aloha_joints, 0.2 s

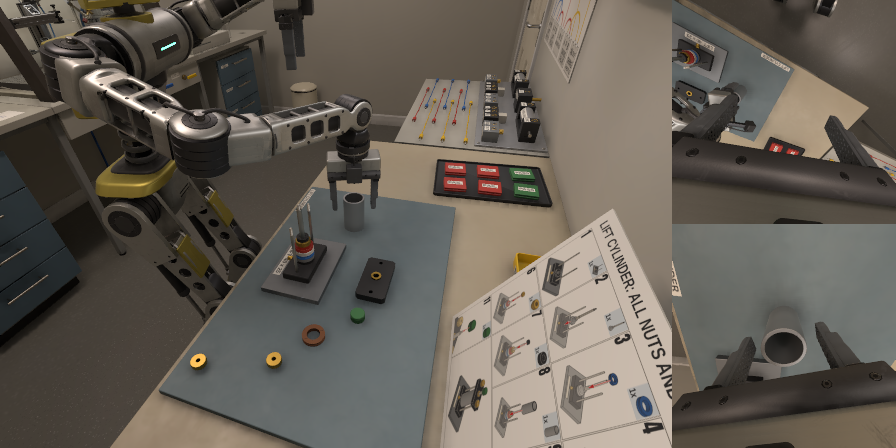R joints 73 30 -81 75 -105 86 -51, 527 -170 76, 0 0 -100, 100 8 0, 76. L joints 113 8 -84 82 -69 102 -102, 403 -26 359, 0 0 -100, 0 100 0, 110. Torso joints 431. Base. Camera 553 -843 526, -8 80 -60, 100 7 -5
[1.966, 0.139, -1.462, 1.430, -1.198, 1.777, -1.789, 1.00, 1.266, 0.527, -1.407, 1.305, -1.827, 1.507, -0.890, 0.69, 0.431, 0.000, 0.000, 0.000]

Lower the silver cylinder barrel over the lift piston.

[1.966, 0.139, -1.462, 1.431, -1.198, 1.777, -1.789, 1.00, 1.267, 0.528, -1.407, 1.305, -1.827, 1.507, -0.890, 0.33, 0.431, 0.000, 0.000, 0.000]
